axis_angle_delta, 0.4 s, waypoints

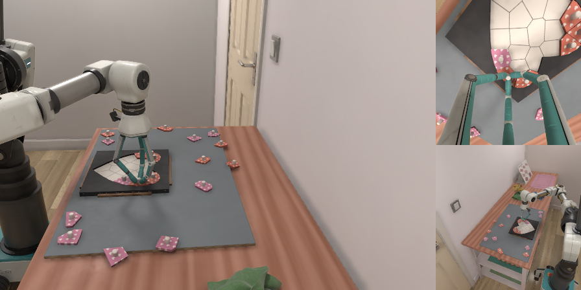R 478 -315 36, 0 3 -100, 95 30 1, 7, tips 0 -10 198, 8 5 199, -9 5 199. Base. Camera 568 -1174 535, 14 90 -42, 99 -13 4

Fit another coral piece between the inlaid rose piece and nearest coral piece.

position: 0.1 0.0 -0.2; gripper: 0.0; thumb: 0.0 1.0 -0.3; index: -1.3 -0.9 -0.6; middle: 1.2 -0.8 -0.5
base: 0.0 0.0 0.0
